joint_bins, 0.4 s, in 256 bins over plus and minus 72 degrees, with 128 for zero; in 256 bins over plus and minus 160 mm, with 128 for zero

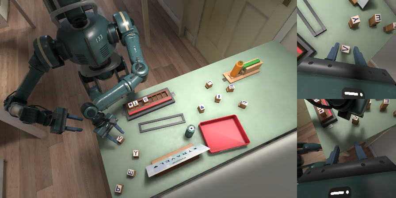R joints 48 54 -30 112 -84 83 -28, 453 -178 139, 19 64 -74, 96 -28 1, 45. L joints 84 -4 -83 68 -130 102 101, 562 -30 76, 44 30 -85, 57 -83 1, 45. Torso joints 403. Base. Camera 871 63 884, -48 14 -87, 39 92 -7

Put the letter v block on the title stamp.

128 128 128 128 128 128 128 105 124 127 125 126 125 123 129 104 128 128 128 128
